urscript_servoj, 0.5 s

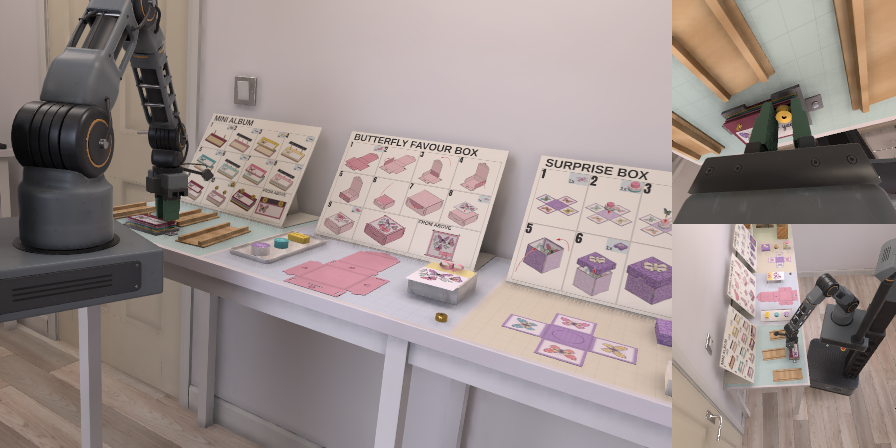R joints -43 33 114 -2 33 -141, 363 283 40, 1 -2 -100, 10 -99 2, 19. Torso joints 534. Camera -195 -920 356, 66 71 -23, 74 -66 9
servoj([-0.7574, 0.5790, 1.9859, -0.0316, 0.5803, -2.4588])
rq_move(202)
set_torso([0.534])

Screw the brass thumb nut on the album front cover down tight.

servoj([-0.7593, 0.5789, 1.9870, -0.0380, 0.5786, -1.3892])
rq_move(220)
